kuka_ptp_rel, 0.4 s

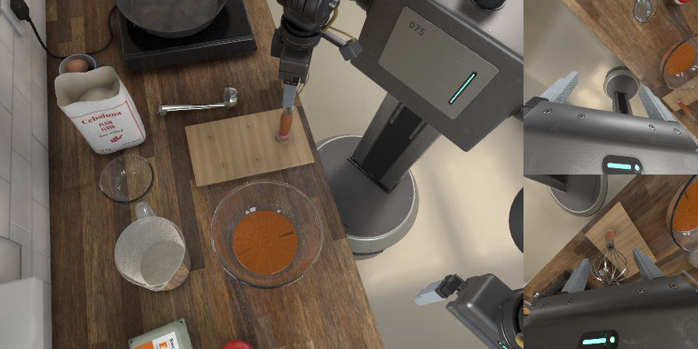R joints 144 24 -107 121 -69 45 65, 390 -153 215, 0 0 -100, 84 55 0, 76. L joints 145 12 -147 67 -84 62 120, 559 298 292, 0 0 -100, 0 -100 0, 110. Torso joints 654. Base. Camera 765 116 800, -31 -27 -91, -72 70 4

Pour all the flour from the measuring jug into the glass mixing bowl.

R: PTP_REL {A1 4.33, A2 -0.79, A3 0.16, A4 -5.02, A5 -3.51, A6 5.49, A7 -5.71}
L: PTP_REL {A1 0.18, A2 0.26, A3 0.28, A4 0.37, A5 -0.03, A6 -0.25, A7 0.21}
